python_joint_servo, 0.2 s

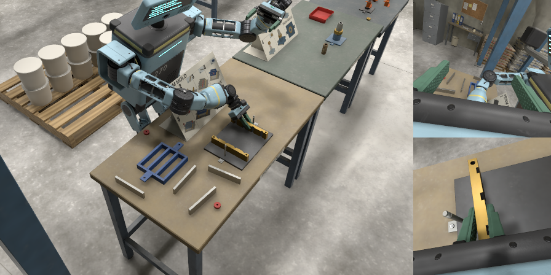R joints 94 -5 -109 76 -146 72 100, 565 86 901, 72 0 -70, -1 -100 0, 18. L joints 92 36 -21 81 -53 83 -24, 493 195 1413, 0 -100 -7, -99 -1 15, 110. Torso joints 484. Base. Camera 1203 -1174 2278, -40 56 -73, 80 59 1
right.servo_j([1.645, -0.083, -1.894, 1.321, -2.540, 1.259, 1.753])
right.gripper.move(0.018)
left.servo_j([1.598, 0.636, -0.359, 1.416, -0.917, 1.441, -0.428])
left.gripper.move(0.110)
torso.move(0.484)
base.move(0.000, 0.000, 0.000)

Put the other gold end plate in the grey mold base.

right.servo_j([1.625, -0.089, -1.905, 1.307, -2.561, 1.250, 1.763])
right.gripper.move(0.009)
left.servo_j([1.595, 0.637, -0.359, 1.419, -0.917, 1.440, -0.427])
